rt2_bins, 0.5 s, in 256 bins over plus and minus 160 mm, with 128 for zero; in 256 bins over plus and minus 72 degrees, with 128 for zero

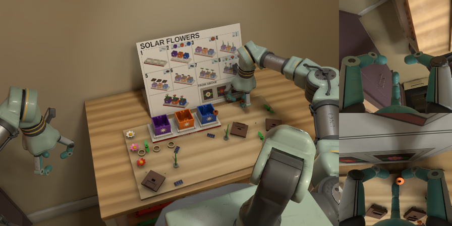R 616 -325 12, 0 0 -100, -55 -84 0, 31, tips 0 -24 133, 20 11 132, -20 11 133. L 448 386 147, 0 0 -100, 13 -99 0, 42, tips 0 29 132, 25 -14 132, -25 -14 132. Base. Camera -115 177 847, 66 -18 -73, -29 -96 -3

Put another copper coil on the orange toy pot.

0 128 128 128 128 128 128 219 128 133 128 124 126 128 133 126 128 128 128 128 128 128 128 179 128 128 128 128 128 128 128 128 128 128 128 128
